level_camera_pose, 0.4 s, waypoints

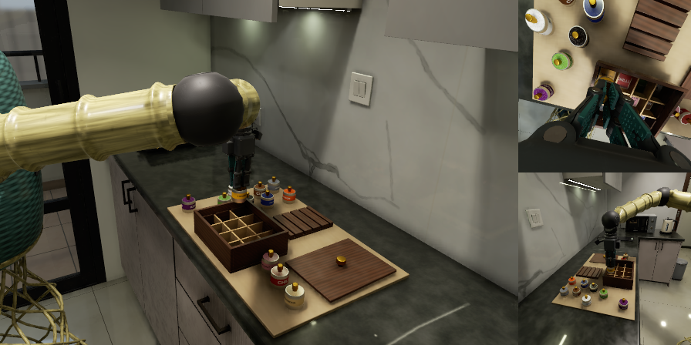R -42 494 1091, 0 100 0, 52 0 -85, 8. Base. Camera 656, 1 39 92, 100 -3 0
R489623523500600500552500415008 B500500500

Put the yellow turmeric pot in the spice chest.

R491625523501600500552500415000
